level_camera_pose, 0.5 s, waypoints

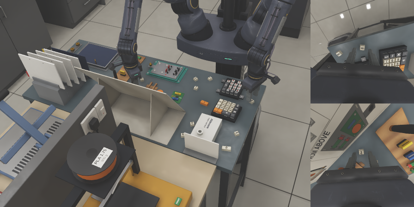R -211 1070 1133, 0 100 0, -40 0 92, 36. L 312 1068 1000, 0 100 0, -75 0 -67, 36. Camera 1106, -8 73 68, 99 11 0
R447767533500600500460500592036 L578767500500600500425500433036

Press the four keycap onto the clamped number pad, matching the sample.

L578769500500600500425500434027
